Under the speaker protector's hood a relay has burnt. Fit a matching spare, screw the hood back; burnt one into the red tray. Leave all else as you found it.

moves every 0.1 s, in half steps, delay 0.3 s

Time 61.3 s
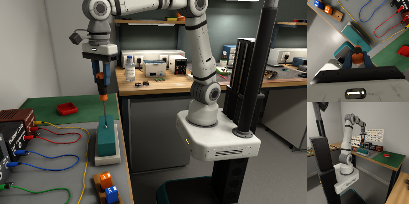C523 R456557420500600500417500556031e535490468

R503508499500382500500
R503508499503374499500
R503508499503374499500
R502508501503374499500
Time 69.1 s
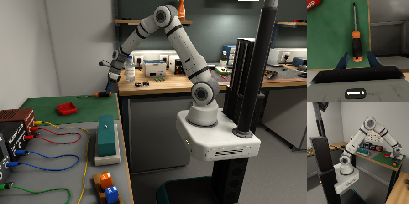C523 R430612551464593491477500597056e514503517

R519446389497544493500
R520452384497546493500
R521458383493546493500
R520466380489546495500
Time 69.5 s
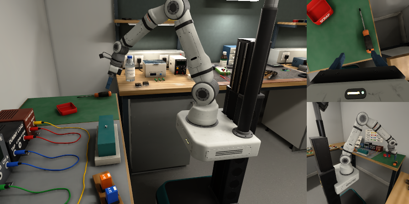C523 R436599535466594498498501600082e525494505

R520474377486546496500
R522482374483544496500
R521490371479542499500
R520498370477542499500
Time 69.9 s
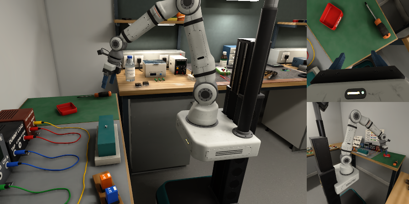C523 R440591511470595504530505595082e536489492

R521502368474542495500
R521502368475542491500
R522502367475542486500
R523504365474544481500
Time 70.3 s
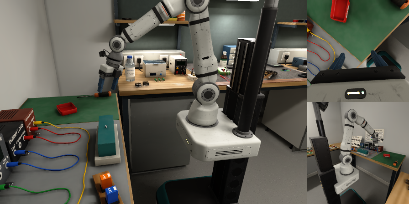C523 R444589485472596501557516580082e542487486

R526506364471542474500
R526506364470542469500
R526506364469540463500
R525506369468538461500
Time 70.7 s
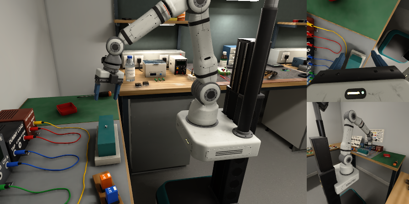C523 R449589457481598492580520556082e541487481

R520504392472532465500
R515502422479524474500
R508500458488512485500
R501500484494504494500
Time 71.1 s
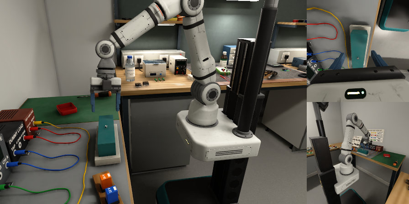C523 R454590434498597478594509532082e533490475

R499500497
hold
R500504500
R501522491
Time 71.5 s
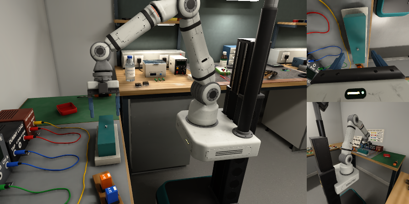C523 R456590423507595469598500521082e529492472

R505544482
R505560474
R505564474
R505554482
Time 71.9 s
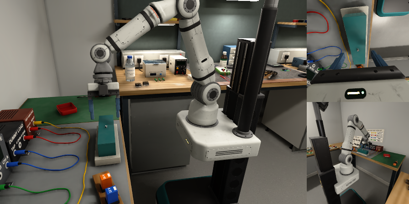C523 R456593422507595468598500521082e528492471

R503540488
R502520494
hold
hold
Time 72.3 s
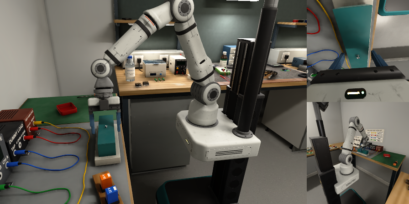C523 R457604418507595468598499521082e522495467

R500498500500500500471
hold
R500500500
hold
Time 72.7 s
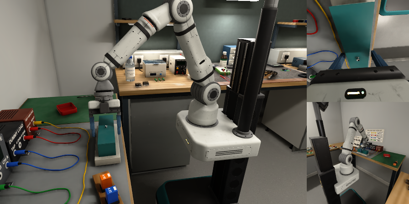C523 R457607417507595468598500521082e521496466

hold
hold
hold
R500500500500500500494
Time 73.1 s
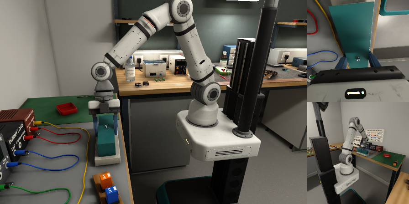C523 R457607417507595468598500521058e521496466

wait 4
R500486500
R500472500
R500448500
R503434502
R512432508
R526444515
R550466525
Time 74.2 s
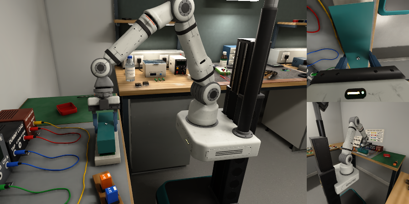C523 R457602417507595468598500521058e524495467

R568486535
R567496536
R554498530
R532498516
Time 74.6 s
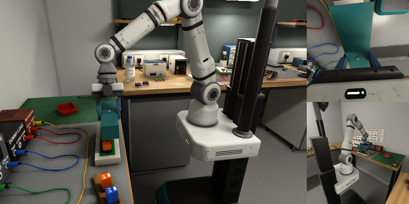C523 R462591420507595468598500521058e533490472

R513498506
hold
hold
hold
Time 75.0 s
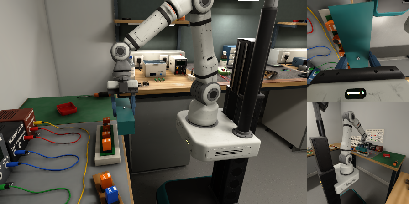C523 R474590425507594468598500521058e543487477

R484498521500504500500
R466498545500510500500
R449498572500516500500
R439498587500522500500
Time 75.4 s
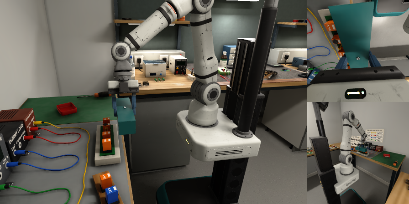C523 R474590425507595468598500521058e543487476

R431498596502524501500
R429498599502524501500
R429496599502522501500
R430498600500522500500
